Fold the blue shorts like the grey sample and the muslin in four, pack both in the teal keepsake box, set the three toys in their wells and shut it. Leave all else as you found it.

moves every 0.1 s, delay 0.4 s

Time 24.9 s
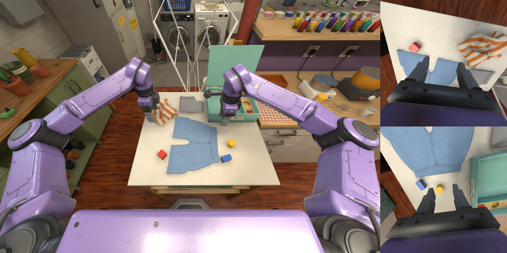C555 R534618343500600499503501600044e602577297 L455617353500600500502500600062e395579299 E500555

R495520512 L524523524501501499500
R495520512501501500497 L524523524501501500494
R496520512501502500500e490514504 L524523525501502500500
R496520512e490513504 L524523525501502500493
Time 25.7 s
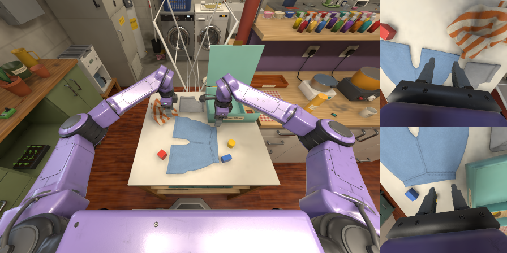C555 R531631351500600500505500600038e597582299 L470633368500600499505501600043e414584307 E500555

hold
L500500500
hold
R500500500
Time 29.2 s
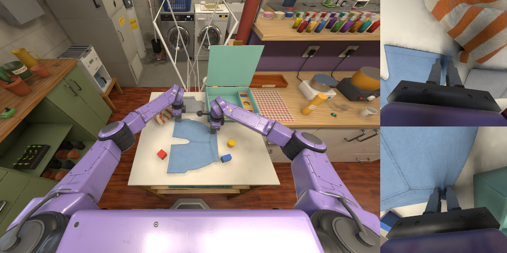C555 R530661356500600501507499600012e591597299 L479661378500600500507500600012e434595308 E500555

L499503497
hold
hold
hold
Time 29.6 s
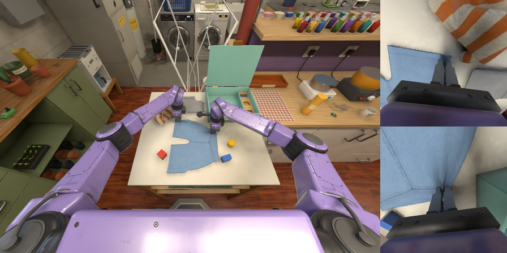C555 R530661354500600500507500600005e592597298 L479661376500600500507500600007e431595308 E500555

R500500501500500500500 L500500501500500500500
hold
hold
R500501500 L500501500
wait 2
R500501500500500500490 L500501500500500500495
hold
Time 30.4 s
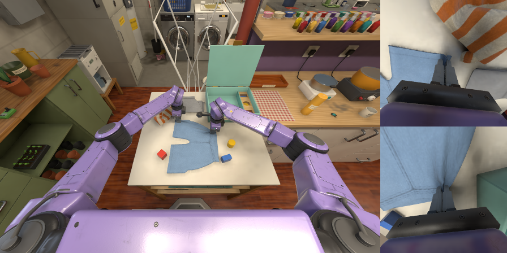C555 R530661354500600501507499600005e592597298 L479661376500600500507500600007e430595307 E500555

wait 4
L500499500
R500496499502500500500 L499490499501500500500
R500491498504500500500 L499480497503500500500
R500487497506500500500 L499472494504500500500
R500485495506500500500 L499469490505500500500
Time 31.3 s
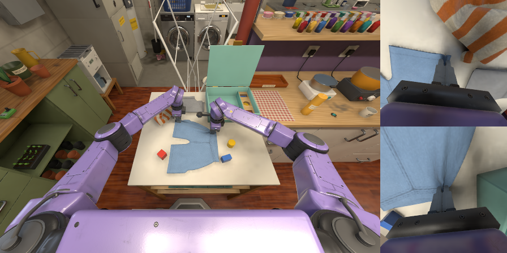C555 R530661354500600501507499600005e592597298 L479661375500600500507499600004e430596307 E500555

R500485493506500500500 L499470486505500500500
R500485491506500500500 L498471483504500500500
R500486490506500500500 L498473479504500500500
R499487488506500500500 L498474476504500500500
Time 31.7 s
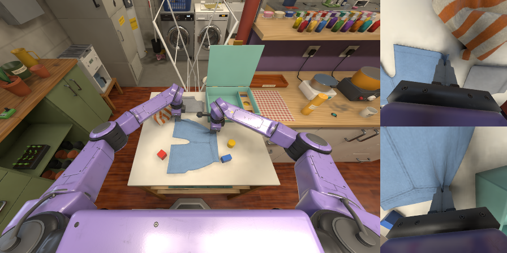C555 R530658353500600505507495600004e594596296 L478656374500600503507497600004e426594307 E500555

R499488487506500500500 L498476472504500500500
R499489485506500499500 L498478470504500500500
R499490484506500499500 L498480467504500500500
R499491482506500500500 L498482465504500501500
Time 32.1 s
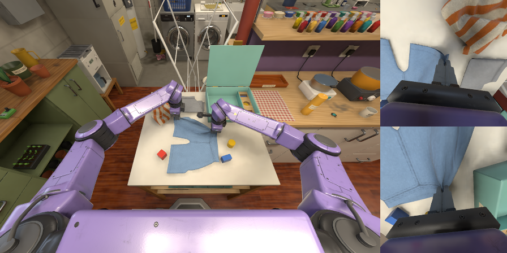C555 R530653350500599513507487599004e599594294 L478644368500599510507490599004e414591306 E500555

R499493481506500500500 L497485463505500501500
R498494480506500500500 L497488462505500500500
R499495480506500500500e509502491 L497491460505500500500
R498496480506500500500e508503491 L497494460504500500500
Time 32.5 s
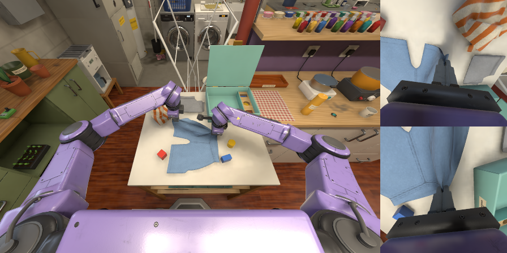C555 R529649346500598519507481598004e602593293 L477638359501599515507485599004e408589304 E500555

R499497480506500500500 L497497459504500500500
R499498481506500500500 L498499462504500500500
R499500487 L498500472
R499500493502500500500
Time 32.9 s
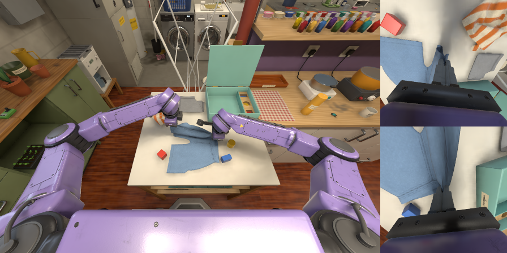C555 R529647338500596527507473596004e606593289 L476633345500598522507478597004e399588299 E500555

hold
hold
hold
hold
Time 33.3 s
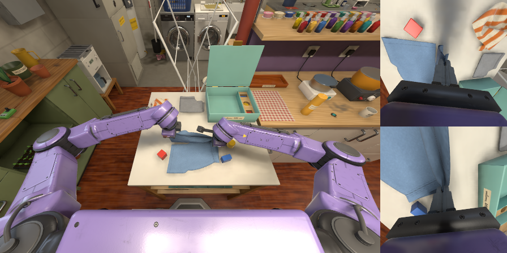C555 R528647333500594533507467594004e608593287 L476632334500597526507474596004e395589297 E500555

hold
L500500500
hold
R500501497502500500500 L500502493501500500500
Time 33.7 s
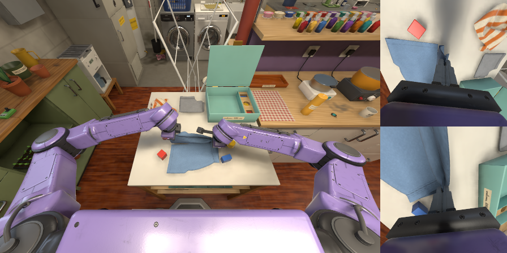C555 R528647332500594533507467594004e608593287 L475632332500597526507474596004e395589297 E500555

R500501490504500500500 L499504480503500500500e496505495
R499503484505500500500 L498507469504500500500e492507492
R499503481506500500500 L497509463505500500500e492507491
R498505482506500500500 L497512463505500501500e492507492
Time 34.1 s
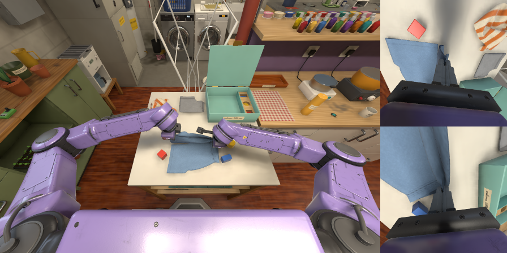C555 R528647332500594534507466594004e608593287 L475633332500597526507474596004e395589297 E500555

R499507483506500500500 L497515465504500501500
R499508485506500500500 L498518469504500500500
R500509486506500500500 L498521471504500500500
R499510487506500499500 L498523474505500500500
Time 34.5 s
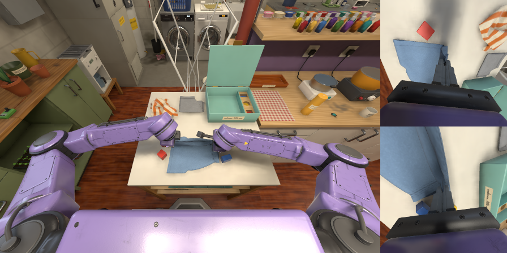C555 R528647327500592539507461592004e610594285 L475635323500595531507469595004e392591294 E500555

R499511488507501499500 L498524476505500500500
R499512490507501499500 L498526480505500500500
R500513493507500500500 L498527484505501500500
R500514495506500500500 L499529488505501501500
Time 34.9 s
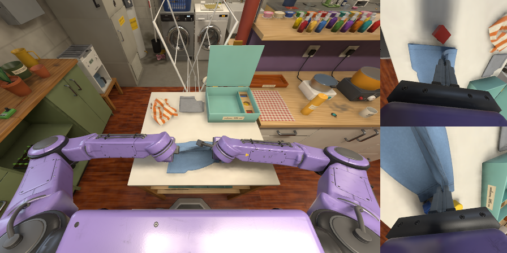C555 R528650322500589546507454589004e610596283 L474641312500593536507464593004e390595291 E500555

R501514496506500500500 L499530491504500501500
R501512497505500500500 L499525494504500501500
L499516497
L499506499501500500500
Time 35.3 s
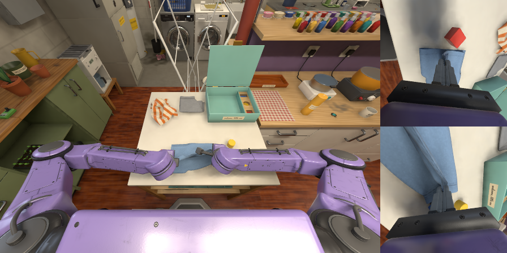C555 R527654319500585553507447585004e610598282 L474650305500591542507459591004e390599289 E500555

hold
hold
hold
R501500500494501500510 L499501499495500500510
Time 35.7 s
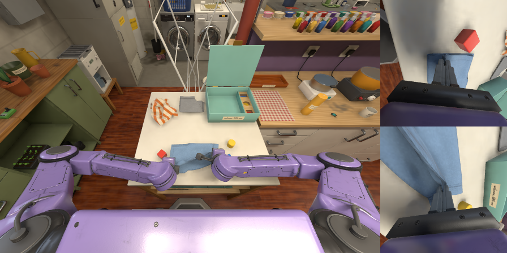C555 R527658318500582557506443582004e610600281 L474658303500589545507455589004e390602288 E500555

R500500498487501500516e499499502 L499501497490500500516
R500500497482500500500 L499501496487500500500
R499501495479500500508 L500500496486500500508
R500500494479500500500 L500500495485500500500
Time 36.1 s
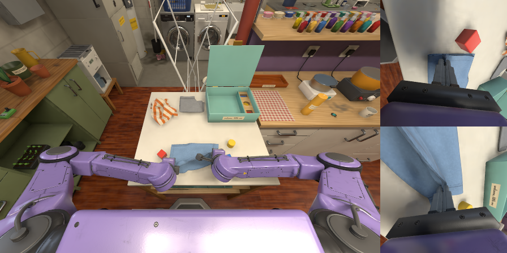C555 R527658317500583556507444583014e610600281 L473658303500590544507456590014e390602288 E500555

R500500494480500500500 L500500495486500500500
R499499496486500500500 L500500496490500500500
R499499498
hold
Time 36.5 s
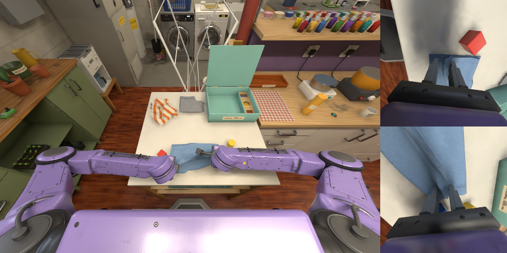C555 R527658316500592539507462592028e610599282 L473658302500595531507469595028e389602287 E500555

hold
hold
hold
R500502496493500500500 L499502496494500500500
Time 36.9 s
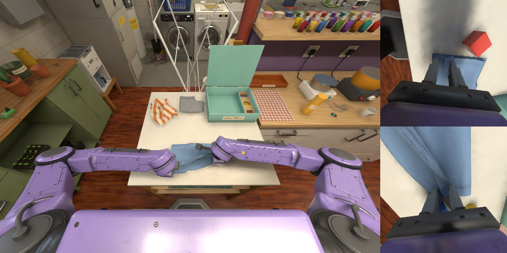C555 R527658315500597524507476597028e609598284 L473658301500598521507479598028e389602287 E500555

R500504492487500500500 L499503492488500500500
R499503489482500500500 L499503490485500500500
R499501489482500500500e495503504 L499501489485500500500
R499499489484500500500 L499500489486500500500
R499499488486500500500 L499499489487500500500
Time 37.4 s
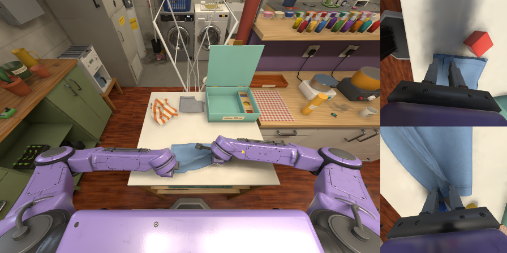C555 R527658314500598518507482598028e608598284 L473659300500599515507485599028e389602287 E500555

R499499488489500500500 L499499489489500500500
R499499488491500500500 L499499488491500500500
R499500488494500500500 L499499488494500500500
R500500488 L499499488
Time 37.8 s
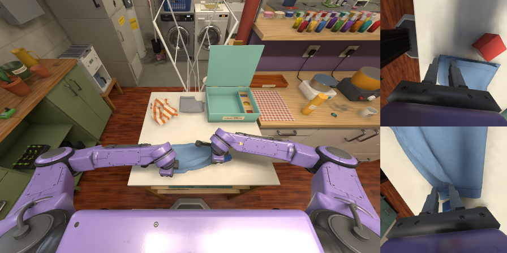C555 R527659310500600498507502600028e607598286 L473659296500600498507502600028e389602286 E500555

R500500487 L499499489
R500499488 L499499489
R499498488 L500498489
R499497489 L500497489
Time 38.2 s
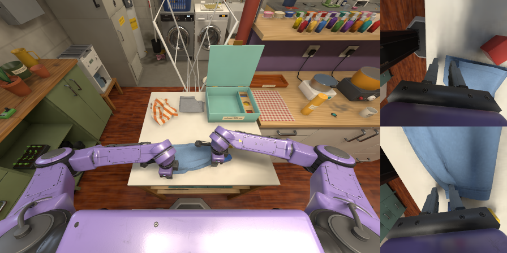C555 R526658306500599490507510599028e606598286 L473659292500599490507510599028e389603286 E500555

hold
hold
R500499499
hold
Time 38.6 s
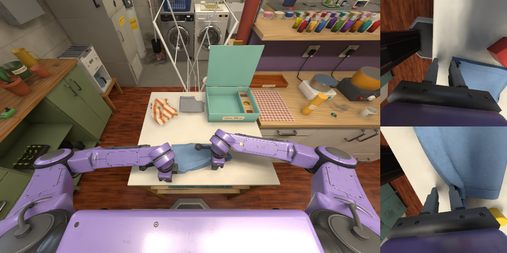C555 R526658302500599490507510599028e607598285 L472658288500599490507510599028e389603285 E500555

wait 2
R500487501502500500500 L500488501503505500500
R501475501504500500500 L501477503506511500500
R502466502505500500500 L502470506508515500500
R504465501505500500500e506485501 L504471507508516499500
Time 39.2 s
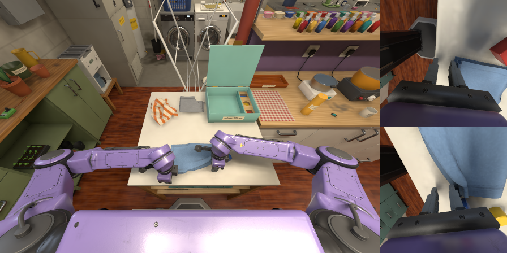C555 R526657301500599489507510599028e607598285 L472658287500599489507510599028e389603285 E500555

R505466501505500500500e507487499 L506475509505518499500
R507468502505500500500 L508479510503520499500
R511470503504500500500 L512481513501521500500
R517471504502500500503 L516483516500521500503e516490517
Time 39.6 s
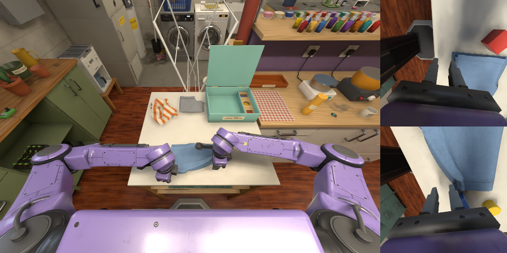C555 R527649301500600494507506600028e608595286 L473650288499600496519504598028e389599288 E500555

R526471505 L520483519500522500500
R534472507 L524485520500522500500
R542473509 L527486521500522500500
R547475510500500499500 L529487522500522500500
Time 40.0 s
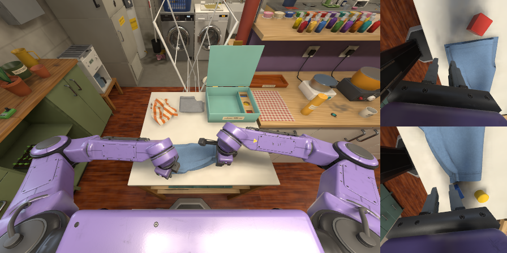C555 R530637302500600500507500600031e612589284 L477642293500600500545500589031e393593294 E500555

R550477510 L530489523500522500500
R550479510500500499503 L530491523501521500500
R547481510 L530494522501521500500
R544484510 L530496520500521500500
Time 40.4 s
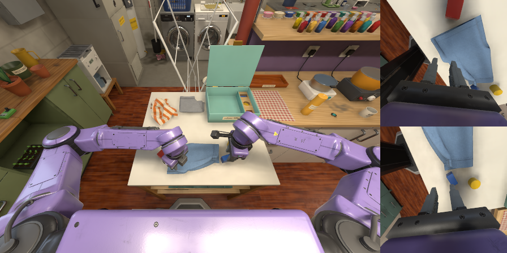C555 R543628305500600500507500600031e621581274 L485637300500600499567501575031e402589301 E500555

R539487509 L530498519500521499500
R536490507 L530500518500520499500
R533491507 L531503517500520499500
R532492506 L533505516500520500500
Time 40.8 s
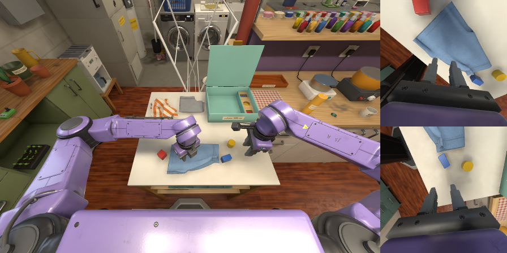C555 R558621308500600500507500600034e626575263 L494635307499600500582501558031e409585305 E500555

R531493506 L534507516501520500500
R530493506 L535508515501520500503
R529494506 L536511515501519499500
R527495505 L538512515500519499500
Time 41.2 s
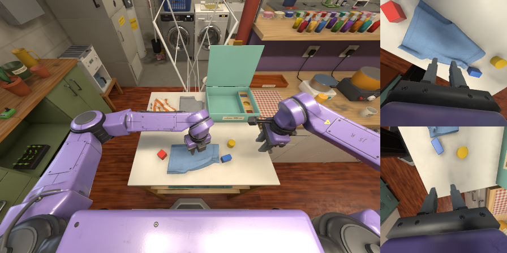C555 R572617311500600500507500600034e630572251 L506636314499600499594501533031e423582310 E500555

R526497505 L538515514500519499500
R524498504 L537515513500519499500
R517498503 L526512509501513499500
hold
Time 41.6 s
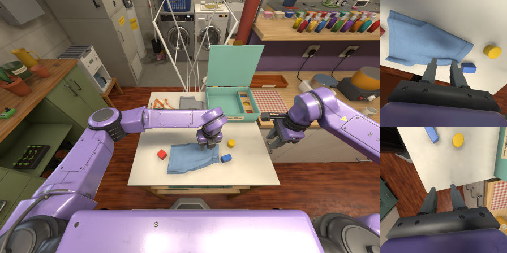C555 R582615313500600500507500600034e630570245 L519639319499600500599501510034e436581311 E500555

L504502501
hold
L499500500500500500500
L500500500
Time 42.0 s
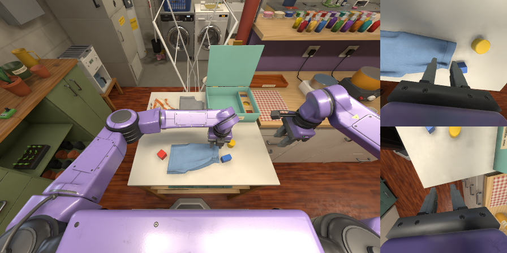C555 R588615314500600500507500600034e630570242 L528643323499600500600501493034e445582310 E500555

hold
hold
L501509499
L502519499
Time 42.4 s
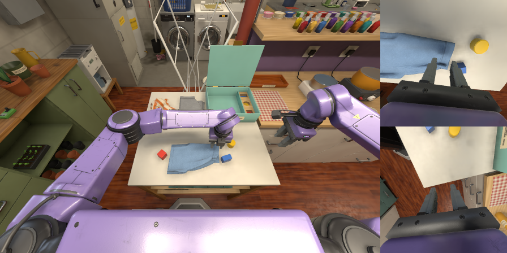C555 R588614314500600500507500600034e631570242 L529643323500600500600500493034e446582310 E500555

L503526498
L503526499500500500503
L502523499
L501520500
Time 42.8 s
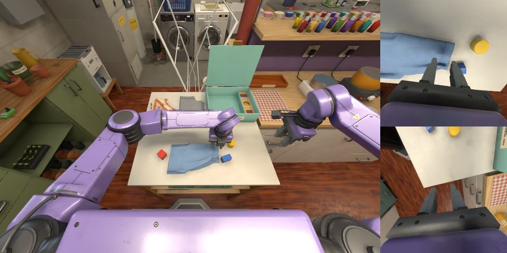C555 R588614314500600500507500600034e631570242 L529646323500600500600500493034e447584309 E500555

L500517499
L500516500
L500514500
L500512500500500500497
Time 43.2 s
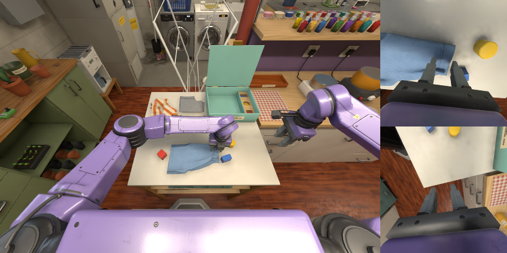C555 R588615314500600500507500600034e630570242 L530654322500600500600500493037e448588308 E500555

L500510500500500500496
L500508500500500500509
hold
hold
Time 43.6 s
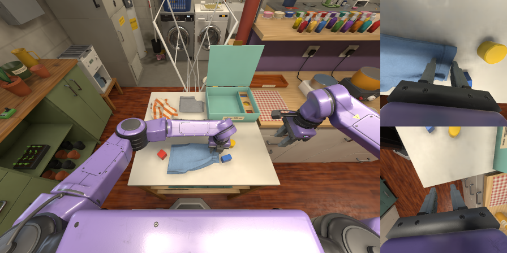C555 R588615314500600500507500600034e630570242 L530659322500600500600500493037e449591307 E500555

hold
hold
hold
L499504500500500499494
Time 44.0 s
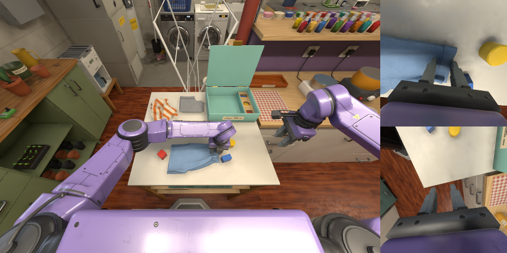C555 R588615314500600500507500600034e631570243 L530661322499600500600501493036e449591307 E500555

hold
hold
hold
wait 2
L499504500500500500494
